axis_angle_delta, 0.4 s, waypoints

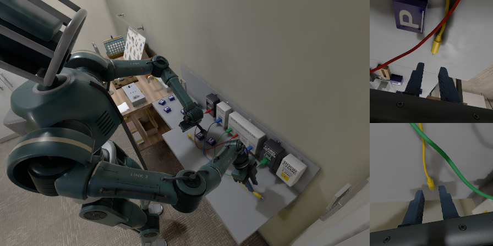R 603 -200 54, 31 -39 -86, 78 62 0, 27. L 405 204 53, -18 47 -87, -93 -37 -1, 27. Base. Camera 331 -515 821, 7 70 -71, 97 -20 -11

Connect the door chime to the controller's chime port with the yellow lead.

right position: 1.4 -2.1 -3.7
left position: 1.0 -2.2 -3.6; rotation: -0.08 0.76 -0.64 0.9
base: 0.0 0.0 0.0
